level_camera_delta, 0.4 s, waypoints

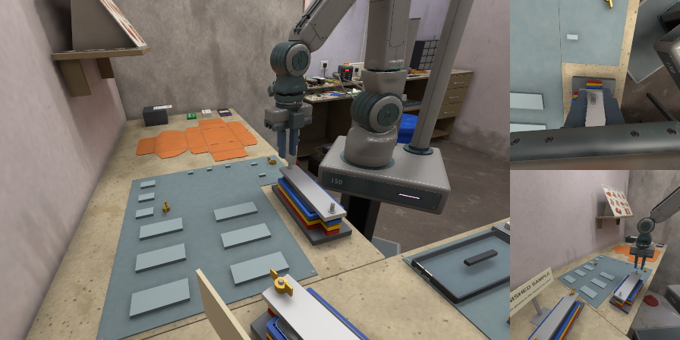R 75 268 596, 0 100 1, 89 0 45, 22. Base. Camera 371, -2 47 88, 100 4 0

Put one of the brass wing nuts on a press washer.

R473523613499518500500 B500500500
